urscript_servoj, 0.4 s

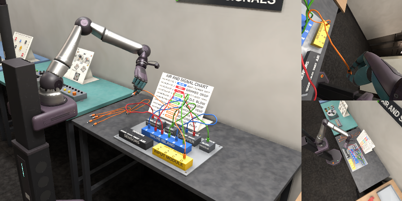R joints -6 44 -49 84 -10 82 72, 396 -273 1127, -42 22 -88, -46 -89 0, 1, tips 16 36 124, 16 59 125, 6 45 62, -10 43 56, -22 42 51. Torso joints 784. Base. Camera -669 -1310 1726, 69 60 -40, 66 -75 2
servoj([-0.1130, 0.7717, -0.8563, 1.4631, -0.1696, 1.4377, 1.2511])
rq_move(251)
set_thumb([0.016, 0.036, 0.124])
set_index([0.016, 0.059, 0.125])
set_middle([0.006, 0.045, 0.062])
set_ring([-0.010, 0.043, 0.056])
set_little([-0.022, 0.042, 0.051])
set_torso([0.784])
set_base([0.000, 0.000, 0.0000])

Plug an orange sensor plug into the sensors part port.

servoj([-0.2830, 0.5710, -0.9475, 1.7396, -0.2420, 1.0486, 1.3967])
rq_move(254)
set_thumb([0.016, 0.052, 0.118])
set_index([0.019, 0.042, 0.118])
set_middle([0.006, 0.045, 0.063])
